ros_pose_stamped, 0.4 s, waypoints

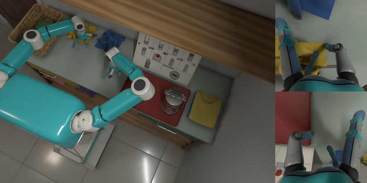R 428 -225 129, 1 0 -100, 65 76 0, 52, tips 0 -33 123, 92 0 112, 0 33 123, -96 0 109. L 602 135 13, 0 1 -100, -58 -82 0, 20, tips 0 16 123, 94 0 110, 0 -17 123, -96 0 109. Base. Camera -44 -583 1330, 31 14 -94, 40 -92 0
right_pose: {position: {x: 0.4285, y: -0.2250, z: 0.1291}, orientation: {x: 0.344, y: 0.939, z: 0.000, w: 0.006}}
right_gripper: {position: 0.0521}
right_thumb: {thumb_x: 0.0000, thumb_y: -0.0326, thumb_z: 0.1232}
right_index: {index_x: 0.0921, index_y: 0.0000, index_z: 0.1121}
right_middle: {middle_x: 0.0000, middle_y: 0.0329, middle_z: 0.1229}
right_ring: {ring_x: -0.0962, ring_y: 0.0000, ring_z: 0.1086}
left_pose: {position: {x: 0.6023, y: 0.1355, z: 0.0129}, orientation: {x: -0.953, y: 0.303, z: 0.002, w: 0.002}}
left_gripper: {position: 0.0198}
left_thumb: {thumb_x: 0.0000, thumb_y: 0.0163, thumb_z: 0.1234}
left_index: {index_x: 0.0942, index_y: 0.0000, index_z: 0.1104}
left_middle: {middle_x: 0.0000, middle_y: -0.0169, middle_z: 0.1234}
left_ring: {ring_x: -0.0960, ring_y: 0.0000, ring_z: 0.1086}
base: {forward: 0.0000, left: 0.0000, turn_left: 0.000}

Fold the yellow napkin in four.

right_pose: {position: {x: 0.4294, y: -0.2244, z: 0.1283}, orientation: {x: 0.344, y: 0.939, z: -0.001, w: 0.005}}
right_gripper: {position: 0.0516}
right_thumb: {thumb_x: 0.0000, thumb_y: -0.0325, thumb_z: 0.1232}
right_index: {index_x: 0.0969, index_y: 0.0000, index_z: 0.1072}
right_middle: {middle_x: 0.0000, middle_y: 0.0325, middle_z: 0.1229}
right_ring: {ring_x: -0.0966, ring_y: 0.0000, ring_z: 0.1084}
left_pose: {position: {x: 0.6020, y: 0.1359, z: 0.0086}, orientation: {x: -0.953, y: 0.303, z: 0.004, w: 0.002}}
left_gripper: {position: 0.0059}
left_thumb: {thumb_x: 0.0000, thumb_y: 0.0085, thumb_z: 0.1232}
left_index: {index_x: 0.0974, index_y: 0.0000, index_z: 0.1072}
left_middle: {middle_x: 0.0000, middle_y: -0.0091, middle_z: 0.1232}
left_ring: {ring_x: -0.0965, ring_y: 0.0000, ring_z: 0.1085}
base: {forward: 0.0000, left: -0.0001, turn_left: 0.001}
